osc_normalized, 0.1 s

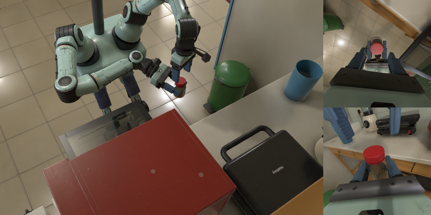R 429 111 76, 84 48 -24, 50 -87 0, 50. L 425 108 164, 0 0 -100, 32 -95 0, 65. Camera 1064 -420 1072, -48 33 -81, 53 85 3

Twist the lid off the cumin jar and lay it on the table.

[0.000, 0.000, 0.000, 0.000, 0.000, 0.000, 0.15, 0.001, -0.001, -0.049, 0.000, 0.000, 0.000, -0.32]
